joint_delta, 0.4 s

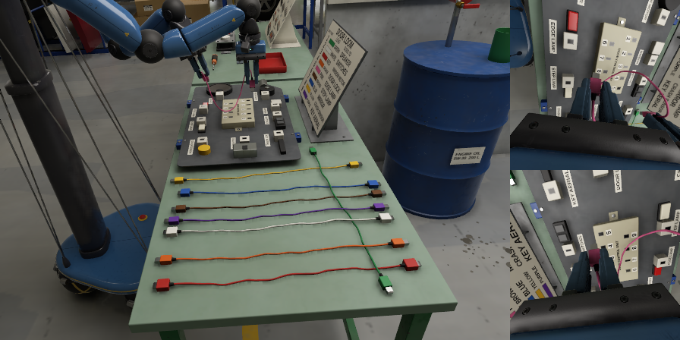R joints -6 38 73 0 -111 -77, 638 -161 197, 0 -1 -100, -99 13 0, 18. L joints -39 17 106 -12 -109 -63, 479 -53 199, 31 -1 -95, 94 -13 31, 18. Torso joints 801. Base. Camera 469 -1331 634, 11 82 -56, 99 -17 -4

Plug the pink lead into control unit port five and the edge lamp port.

R502501497502502498482 L496502496494502501482 B485529508
